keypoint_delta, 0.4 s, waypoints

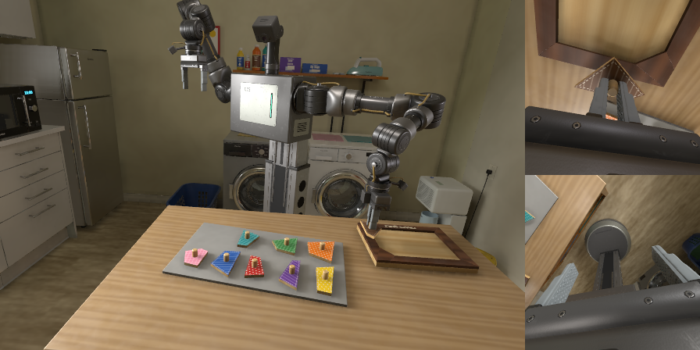R -270 69 1263, 0 100 0, -75 0 66, 110. L 377 452 885, 0 100 1, -2 1 -100, 14. Base. Camera 543, 1 32 95, 100 -5 0

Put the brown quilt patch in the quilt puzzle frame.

R499500500 L549504496501500514500500485 B500500500
